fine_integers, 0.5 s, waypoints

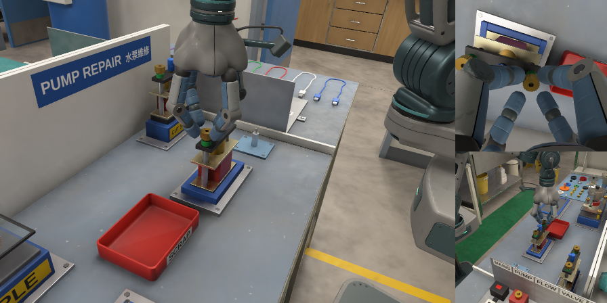R 487 318 151, 0 0 -100, 27 96 0, 28, tips 0 -23 157, 24 0 158, 0 23 158, -23 0 158. Camera 186 699 408, 47 -70 -54, -80 -60 7
48687,31809,15116,4206,31090,-49,2793,0,-2345,15728,2372,0,15771,0,2348,15755,-2345,0,15761

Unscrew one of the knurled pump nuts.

48716,31768,15106,20860,23451,-23,2815,0,-2352,15725,2358,0,15775,0,2318,15737,-2236,0,15672
